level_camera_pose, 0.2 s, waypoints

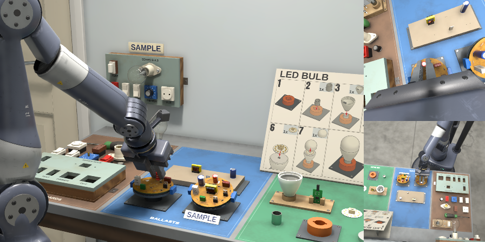R -64 502 1203, 23 81 54, 92 1 -39, 10. Camera 561, 0 29 96, 100 1 0
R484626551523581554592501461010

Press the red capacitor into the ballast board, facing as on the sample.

R484625551523581553592501460020
